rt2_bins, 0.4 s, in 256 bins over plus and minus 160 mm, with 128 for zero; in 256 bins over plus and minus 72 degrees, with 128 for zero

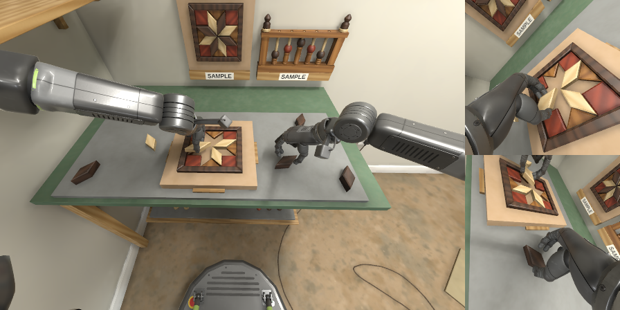R 467 -178 63, 0 0 -100, 65 76 0, 42, tips 15 18 124, 24 75 126, 6 76 126, -10 40 66, -21 39 59. L 500 120 82, -4 7 -100, -100 0 4, 31, tips 15 -24 125, 24 -70 125, 7 -69 126, -10 -42 56, -22 -42 51. Base. Head 1 47. Camera 108 0 518, 62 1 -78, 1 -100 0

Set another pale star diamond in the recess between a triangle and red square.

0 129 128 117 128 128 128 142 128 128 128 128 128 128 128 128 128 128 128 128 128 128 128 130 126 121 128 129 127 212 128 128 128 128 128 128 128 128 128 128 128 128 128 128 128 128 128 128 128 128
